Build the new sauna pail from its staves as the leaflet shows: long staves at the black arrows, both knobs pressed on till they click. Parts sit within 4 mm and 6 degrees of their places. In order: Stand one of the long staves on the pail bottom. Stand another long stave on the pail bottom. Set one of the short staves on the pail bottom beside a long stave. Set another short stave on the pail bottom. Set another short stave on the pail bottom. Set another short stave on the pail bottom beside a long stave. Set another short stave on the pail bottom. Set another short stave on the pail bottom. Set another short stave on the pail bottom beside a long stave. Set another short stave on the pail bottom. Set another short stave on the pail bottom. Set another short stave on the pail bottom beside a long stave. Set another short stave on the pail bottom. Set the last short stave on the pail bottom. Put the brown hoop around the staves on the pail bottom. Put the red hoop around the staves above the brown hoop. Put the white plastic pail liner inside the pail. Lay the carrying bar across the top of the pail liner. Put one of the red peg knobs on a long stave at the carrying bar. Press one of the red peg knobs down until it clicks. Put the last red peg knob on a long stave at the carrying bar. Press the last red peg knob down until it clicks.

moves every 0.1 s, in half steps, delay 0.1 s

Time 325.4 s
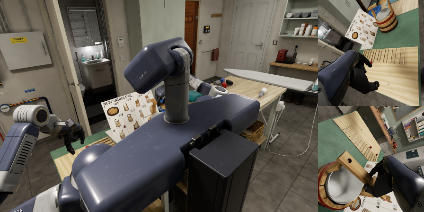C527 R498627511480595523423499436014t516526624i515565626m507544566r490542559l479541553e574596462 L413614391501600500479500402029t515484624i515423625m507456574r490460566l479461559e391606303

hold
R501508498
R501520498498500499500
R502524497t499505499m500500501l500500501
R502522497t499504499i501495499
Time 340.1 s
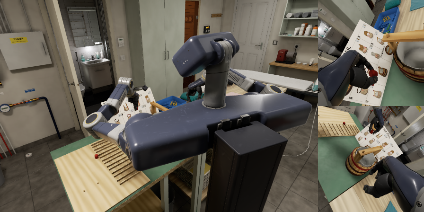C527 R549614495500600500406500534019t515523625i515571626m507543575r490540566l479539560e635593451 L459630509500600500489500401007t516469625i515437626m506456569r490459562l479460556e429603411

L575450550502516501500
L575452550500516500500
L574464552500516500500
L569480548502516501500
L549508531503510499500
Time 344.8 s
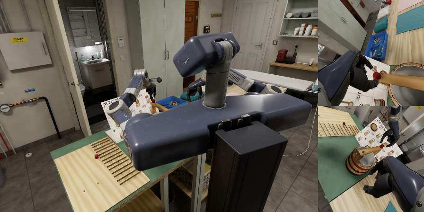C527 R549615495499600500406500534019t515523625i515571626m507543575r490540566l479539560e635593451 L485623527504600507471508405020t515478625i515429626m507457574r490460566l478461560e449598428

L496490495519500488500
L496492495514500492500
L498494496508500495500
hold
L502500497
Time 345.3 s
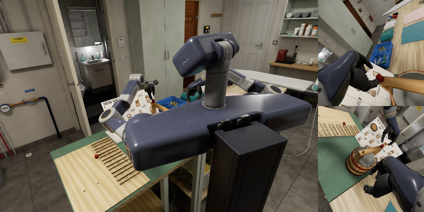C527 R549614495500600500406500534019t515523625i515571626m507543575r490540566l479539560e635593451 L484620527514596523472527408020t515478625i515429626m507457574r490460566l478461560e442604423

hold
hold
hold
Lt504498500i500498500m500500501
Lt528484497i500478499m499499514r500501504l501500501
Lt548464485i502455491m497471546r498491534l500500516
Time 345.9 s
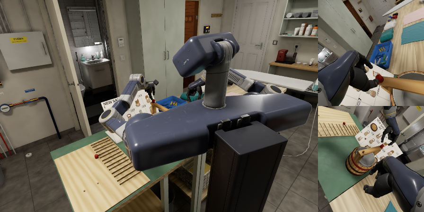C527 R549614495500600500406500534019t515523625i515571626m507543575r490540566l479539560e635593451 L484620527515596524472527408020t517477625i515427626m507457575r490460566l478461560e442604423

Lt547446468i508439478m496418544r494450554l493478540
Lt521439456i509453476m499398516r493405534l483435536
Lt494449460i509475483m501421487r494404498l479420510
Lt488471476i505492491l486439487
Lt495491492i501499499m501493494l496475485
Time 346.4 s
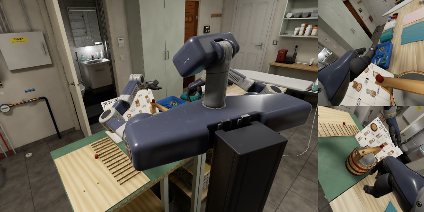C527 R549615495500600500406500534019t515523625i515571626m507543575r490540566l479539560e635593451 L484620527515596524472527408029t564403578i525363604m504355611r483366608l460393598e442604423

Lt499507505i494520515m499522513r500504503l500495496
Lt494522513i491552525m499572514r502549521l503520513
Lt481536513i492577519m501594484r506591502l510558513
Lt469544503i498569506m502576456r507590463l517577483
Lt471535495i501542497m504536456r505554451l514558459
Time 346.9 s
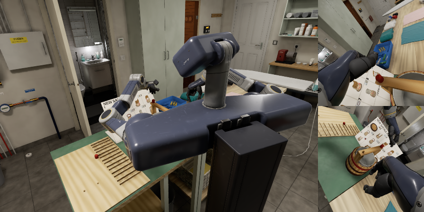C527 R549615495500600500406500534019t515523625i515571626m507543575r490540566l479539560e635593451 L484620527515596524472527408000t548424588i516424629m503438611r487428615l466420605e442604423

Lt481523494i501516497m502509479l511524459
Lt490511496m500502493
Lt496503497i500504499m500500495r500500494
L499504497t497502498m500500496l500500499
L499516497r500500496
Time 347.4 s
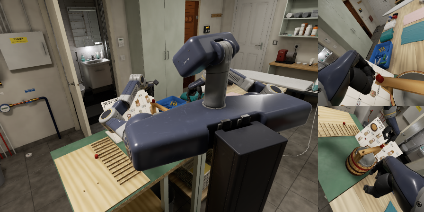C527 R549614495500600500406500534019t515523625i515571626m507543575r490540566l479539560e635593451 L484620527515596524472527408000t523455582i517451625m506456576r490460569l478461560e442604423

L500524496498502499500
L499522497r500500499e500510496
L499520497e499506497
L499522494
L498526496
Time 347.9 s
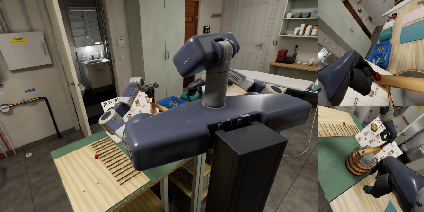C527 R549614494500600500406500534019t515523625i515571626m507543575r490540566l479539560e635593451 L485625527516596524472527408000t521456581i517451625m506456575r490460566l478461560e442606422

hold
L496516500i500502499
L497498501
L498482499i501503499
L499466497i500500501
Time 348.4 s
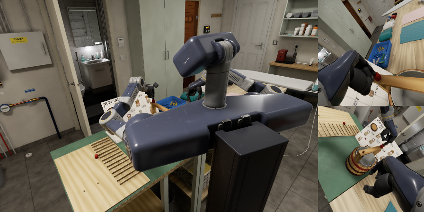C527 R549615495500600500406500534019t515523625i515571626m507543575r490540566l479539560e635593451 L484624528515596523472526408000t521456581i517452624m506456575r490460566l478461560e442606422

L500464493i500501500
L500480493i499500500
hold
Li500499500
hold
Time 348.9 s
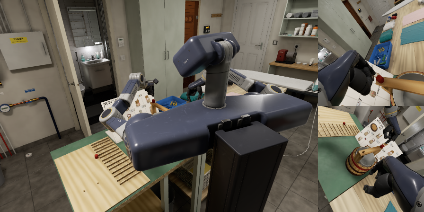C527 R549614494500600500406500534019t515523625i515571626m507543575r490540566l479539560e635593451 L485619527515596523472526408000t521456581i517452625m506456575r490460566l478461560e442603423

hold
hold
Lt500498505i498489503
Lt498508529i497473505
Lt495532543i496454503
